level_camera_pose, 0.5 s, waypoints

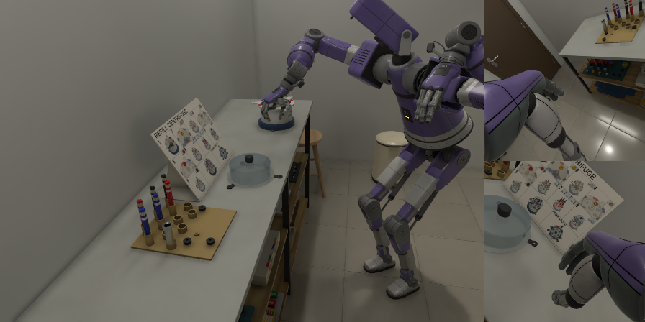R 102 569 1523, -1 100 0, -99 -1 -10, 36, tips 15 21 124, 23 73 125, 6 72 125, -10 40 66. L 513 391 1006, 0 100 0, 75 0 66, 96, tips 15 12 123, 21 -106 124, 4 -106 125, -13 -107 122. Base. Camera 731, -3 45 89, 100 7 0
R526642631499600500401499490036t500500500i500500500m500500500r500500500 L628598501500600500575500566096t500500500i500500500m500500500r500500500 B500500500

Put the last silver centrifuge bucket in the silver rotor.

R526643616500600500400500498035r500501499
